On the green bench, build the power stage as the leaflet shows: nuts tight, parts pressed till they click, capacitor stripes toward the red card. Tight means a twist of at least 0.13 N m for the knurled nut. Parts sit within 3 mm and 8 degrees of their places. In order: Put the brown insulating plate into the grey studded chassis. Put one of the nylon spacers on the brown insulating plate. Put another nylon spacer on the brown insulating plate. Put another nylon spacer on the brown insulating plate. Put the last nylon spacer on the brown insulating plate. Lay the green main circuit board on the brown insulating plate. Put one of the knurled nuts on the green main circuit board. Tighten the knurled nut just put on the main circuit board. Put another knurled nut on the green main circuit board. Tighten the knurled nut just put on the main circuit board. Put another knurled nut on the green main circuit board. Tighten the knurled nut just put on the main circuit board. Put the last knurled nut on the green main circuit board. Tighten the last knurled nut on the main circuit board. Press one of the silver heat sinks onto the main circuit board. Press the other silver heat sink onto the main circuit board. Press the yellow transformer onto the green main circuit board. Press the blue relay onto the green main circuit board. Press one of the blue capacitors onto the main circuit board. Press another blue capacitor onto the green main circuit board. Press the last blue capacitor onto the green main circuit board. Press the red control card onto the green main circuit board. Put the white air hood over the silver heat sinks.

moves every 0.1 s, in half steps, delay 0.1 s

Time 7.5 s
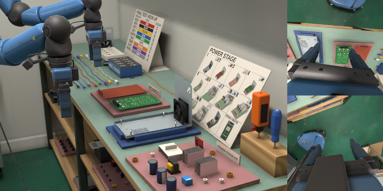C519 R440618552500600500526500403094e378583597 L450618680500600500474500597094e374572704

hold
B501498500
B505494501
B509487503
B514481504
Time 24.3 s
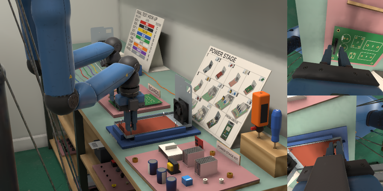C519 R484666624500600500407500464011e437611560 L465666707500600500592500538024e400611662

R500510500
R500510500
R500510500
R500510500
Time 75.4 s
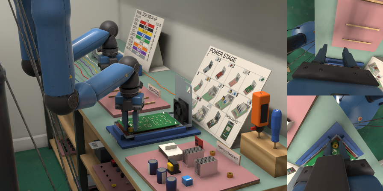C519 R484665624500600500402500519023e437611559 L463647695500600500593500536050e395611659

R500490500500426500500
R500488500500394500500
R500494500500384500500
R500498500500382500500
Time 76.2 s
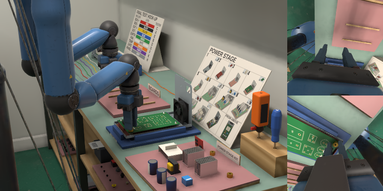C519 R484664624500600500474500403023e437611560 L463647695500600500593500536050e395611659

R498500499500384500500
R500500500500384500500
R500498500500384500500
R500498500500384500500
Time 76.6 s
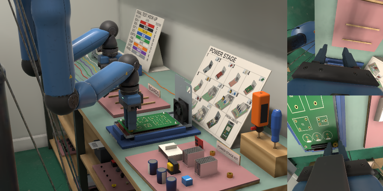C519 R483664624500600500549500413023e437611560 L463647695500600500593500536050e395611659

R500500500500382500500
R500500500500384500500
R500500500500384500500
R500500500500384500500
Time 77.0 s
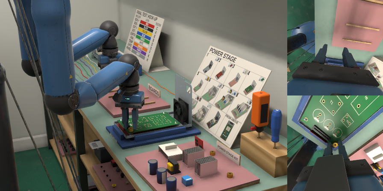C519 R483664624500600500600500496023e437611560 L463647695500600500593500536050e395611659

R500500500500384500500
R500498500501384498500
R500498500501384498500
R500500500500384500500
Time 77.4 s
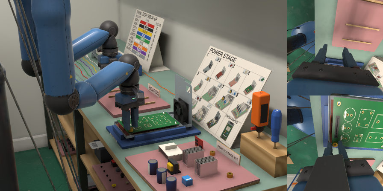C519 R484664624500600500574500568023e437611560 L463647695500600500593500536050e395611659

R500500500500384500500
R500504500500384500500
R500510500500384500500
R500510500500410500486
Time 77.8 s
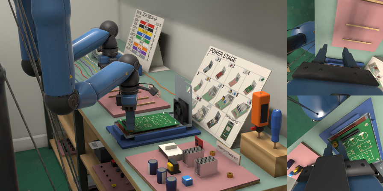C519 R484664624500600500482500598023e437611560 L463647695500600500593500536050e395611659

R500506500500458500500
hold
hold
hold
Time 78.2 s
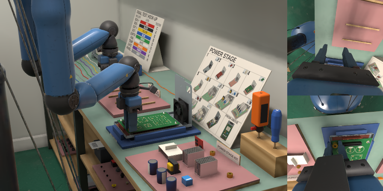C519 R484666624500600500454500589017e437611560 L463647695500600500593500536050e395611659

hold
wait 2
R498498499500550500500
R498498499500598500500
R500498500500614500500
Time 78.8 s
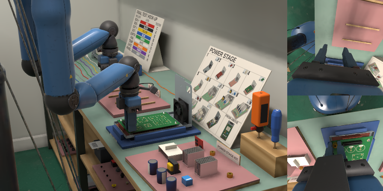C519 R484666624500600500479500598016e437611559 L463647695500600500593500536050e395611659

R500498500500616500500
R500498500500616500500
R500498500500616500500
R500498500500616500500
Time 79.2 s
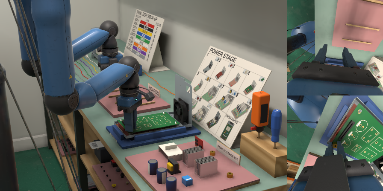C519 R483666624500600500563500578016e437611559 L463647695500600500593500536050e395611659

R500498500500616500500
R500500500500618500500
R500500500500618500500
R500498500500616500500
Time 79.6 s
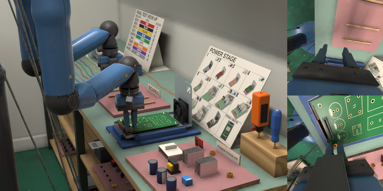C519 R483666624500600500600500499016e437611559 L463647695500600500593500536050e395611659

R502498501500616500500
R502500501500616500500
R502500501500616500500
R502500501500616500500
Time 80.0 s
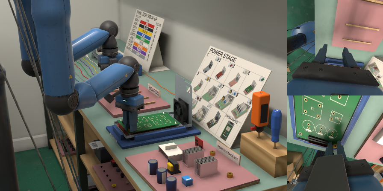C519 R483666624500600500570500429016e437611559 L463647695500600500593500536050e395611659

R502500501500616500500
R502500501500616500500
R502500501500616500500
R501500498500616500500
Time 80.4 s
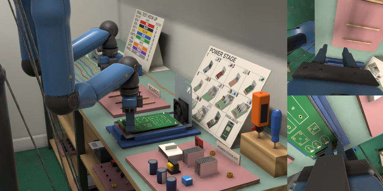C519 R483666624500600500477500403016e437611560 L463647695500600500593500536050e395611659

R501500498500618500500
R500500500500618500500
R500500500500616500500
R500500500500616500500
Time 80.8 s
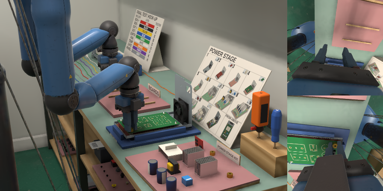C519 R483666624500600500410500457016e437611559 L463647695500600500593500536050e395611659

R500500500500608500500
R500500500500566500500
R500500500500522500500
hold
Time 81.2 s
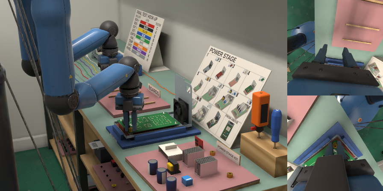C519 R484666624500600500402500519016e437611559 L463647695500600500593500536050e395611659

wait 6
R500502500500500500510
R500502500500500500507
hold
hold
hold
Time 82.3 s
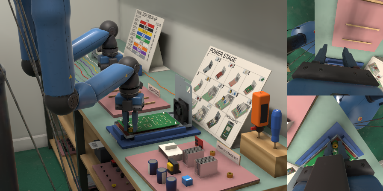C519 R484666624500600500402500519023e437611559 L463647695500600500593500536050e395611659

hold
R498494499500474500500
R498488499500426500500
R500488500500394500500
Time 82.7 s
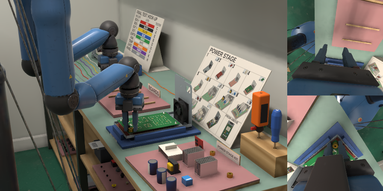C519 R483665624500600500400500503023e437611559 L463647695500600500593500536050e395611659

R500494500500386500500
R500498500500384500500
R500500500500384500500
R500500500500384500500
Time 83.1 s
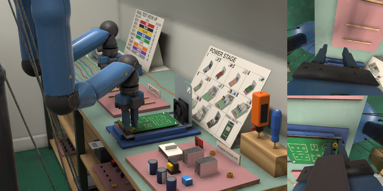C519 R483664624500600500434500425023e437611559 L463647695500600500593500536050e395611659

R500500500500382500500
R500498500500382500500
R500498500500384500500
R500500500500384500500
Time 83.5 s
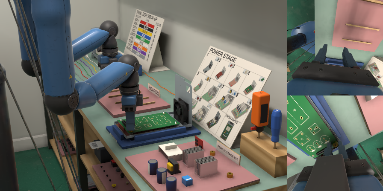C519 R483664624500600500507500400023e437611559 L463647695500600500593500536050e395611659

R500500500500384500500
R500500500500384500500
R500500500500384500500
R500500500500384500500
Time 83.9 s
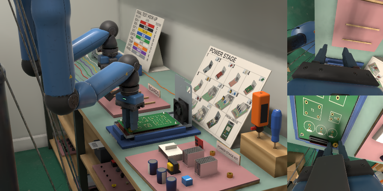C519 R483664624500600500588500453023e437611560 L463647695500600500593500536050e395611659

R500500500500384500500
R500500500501384498500
R500498500501384498500
R500498500500384500500
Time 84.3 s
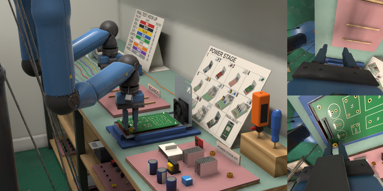C519 R484664624500600500596500529023e437611560 L463647695500600500593500536050e395611659

R500500500500384500500
R500500500500384500500
R500500500500382500500
R500504500501384498500
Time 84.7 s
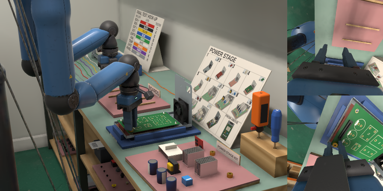C519 R483664624500600500537500593023e437611560 L463647695500600500593500536050e395611659

R500510500501384498500
R498512499500410500486
R496512495497458500500
R500500500500490500500
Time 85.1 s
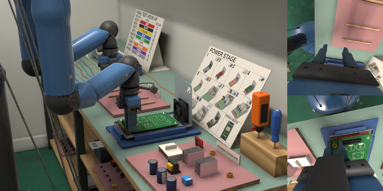C519 R484666624500600500455500589023e437611559 L463647695500600500593500536050e395611659

hold
R500500500
hold
hold
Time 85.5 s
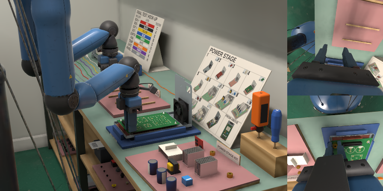C519 R484666624500600500454500589017e437611560 L463647695500600500593500536050e395611659

hold
R500500500500550500500
R500500500500600500500
R500500500500614500500
R500500500500614500500
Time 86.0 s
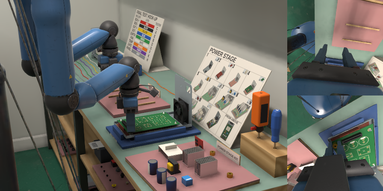C519 R484666624500600500501500600016e437611559 L463647695500600500593500536050e395611659

R500500500500616500500
R500500500500618500500
R500500500500618500500
R500500500500616500500
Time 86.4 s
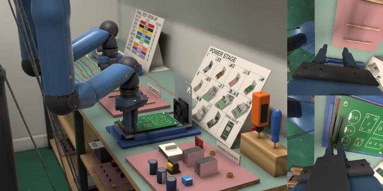C519 R483666624500600500585500552016e437611559 L463647695500600500593500536050e395611659

R500500500500616500500
R500500500500616500500
R500500500500616500500
R500500500500616500500
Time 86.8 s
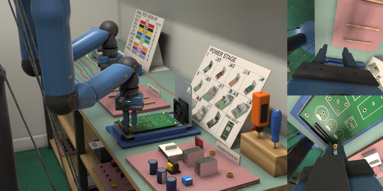C519 R483666624500600500594500466016e437611559 L463647695500600500593500536050e395611659

R500500500500616500500
R500500500500616500500
R500500500502616501500
R500500500502616501500
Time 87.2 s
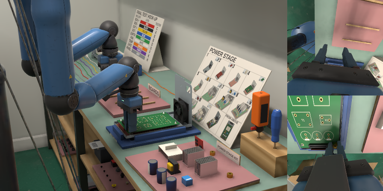C519 R483666624500600500543500410016e437611559 L463647695500600500593500536050e395611659

R500500500500616500500
R500500500500616500500
R500500500500616500500
R500500500500616500500
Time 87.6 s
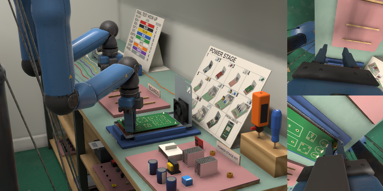C519 R483666624500600500456500410016e437611559 L463647695500600500593500536050e395611659

R500500500500618500500
R500500500500618500500
R500500500500616500500
R500500500500608500500
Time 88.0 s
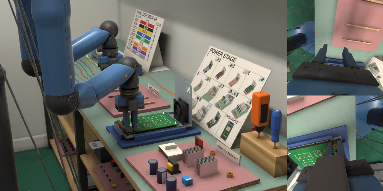C519 R483666624500600500401500490016e437611559 L463647695500600500593500536050e395611659

R500500500500566500500
R500500500500522500500
hold
hold
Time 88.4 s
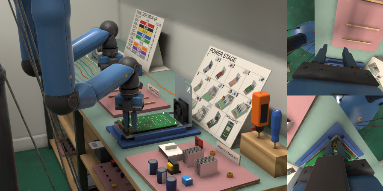C519 R483666624500600500402500519016e437611559 L463647695500600500593500536050e395611659

R500500500500500500510
R500500500500500500507
hold
hold
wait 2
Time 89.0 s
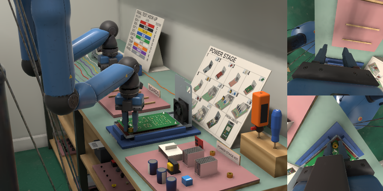C519 R483666624500600500402500519023e437611560 L463647695500600500593500536050e395611659

R500498500500492500500
R500492500500450500500
R500488500500406500500
R500490500500388500500
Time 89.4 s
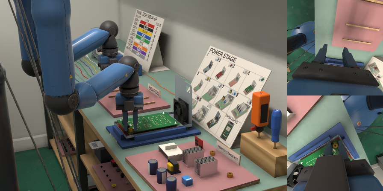C519 R484665624500600500400500492023e437611560 L463647695500600500593500536050e395611659

R500496500500384500500
R500500500500384500500
R498500499500384500500
R498500499500382500500
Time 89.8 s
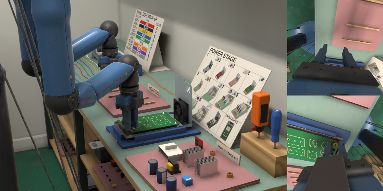C519 R484664624500600500443500418023e437611560 L463647695500600500593500536050e395611659

R500500500500382500500
R500500500500384500500
R500500500500384500500
R500500500500384500500
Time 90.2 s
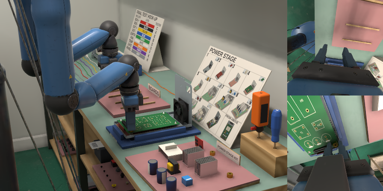C519 R483664624500600501540501408023e437611559 L463647695500600500593500536050e395611659

R500500500498384499500
R501498498498384499500
R500498500500384500500
R500500500500384500500
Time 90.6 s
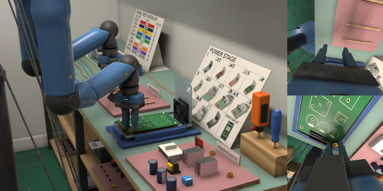C519 R484664624500600500593500463023e437611559 L463647695500600500593500536050e395611659

R500500500500384500500
R500500500500384500500
R500500500500384500500
R500500500500382500500
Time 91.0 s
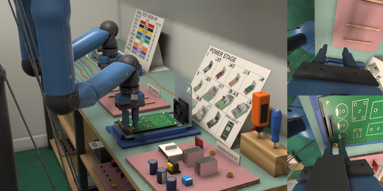C519 R484664624500600500587500549023e437611560 L463647695500600500593500536050e395611659

R500498500500384500500
R500498500500384500500
R500500500501384498500
R500508500501384498500
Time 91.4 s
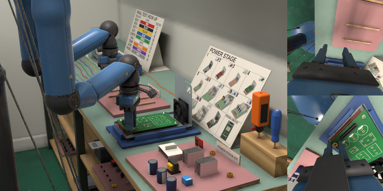C519 R484664624500600500516500599023e437611560 L463647695500600500593500536050e395611659

R498512499500390500486
R498508499500432500500
hold
R500500500500498500500
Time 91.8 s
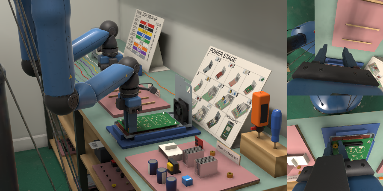C519 R483666624500600500454500589021e437611559 L463647695500600500593500536050e395611659

hold
hold
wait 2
R500500500500546500500
R500500500500592500500
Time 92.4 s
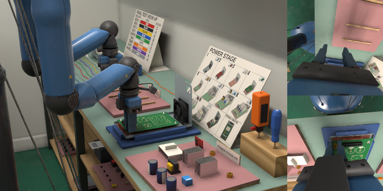C519 R483666624500600500459500591017e437611559 L463647695500600500593500536050e395611659

R500500500500606500500
R500500500500608500500
R500500500500608500500
R500500500500602500500
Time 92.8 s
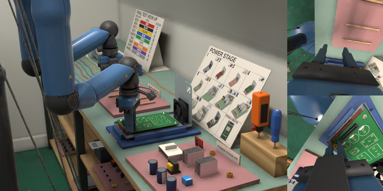C519 R483666624500600500538500593017e437611559 L463647695500600500593500536050e395611659

R500500500500576500500
R500500500500550500500
R500500500500538500500
R500500500500536500500
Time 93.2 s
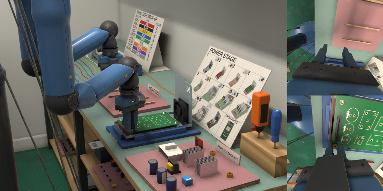C519 R483666624500600500582500558017e437611559 L463647695500600500593500536050e395611659

R500500500500536500500
R500500500500540500500
R500500500500566500500
R500500500500594500500
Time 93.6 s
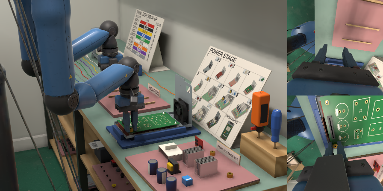C519 R483666624500600500597500523017e437611559 L463647695500600500593500536050e395611659

R500500500500604500500
R500500500500606500500
R500500500500608500500
R500500500500608500500
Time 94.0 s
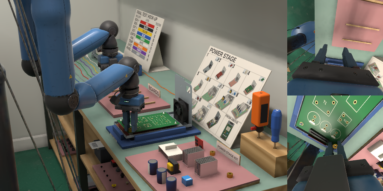C519 R483666624500600500589500454017e437611559 L463647695500600500593500536050e395611659

R500500500500608500500
R500500500500608500500
R500500500500608500500
R500500500500608500500
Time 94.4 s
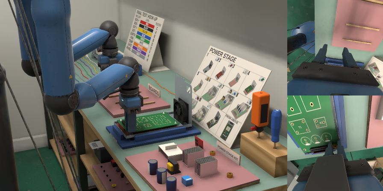C519 R483666624500600500525500403017e437611559 L463647695500600500593500536050e395611659

R500500500500608500500
R500500500500604500500
R500500500500578500500
R500500500500478500500
